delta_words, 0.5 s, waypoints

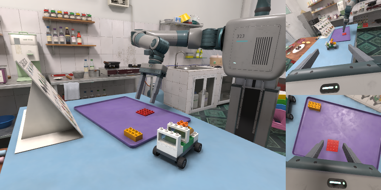R 13 218 757, -26 92 -28, -73 0 68, 82. L 446 26 321, -82 35 45, 52 17 83, 128. Base. Camera 1135, 0 26 97, 100 -1 0

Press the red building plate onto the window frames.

R down 1 away 2 tipaway 0 L near 1 B500500500
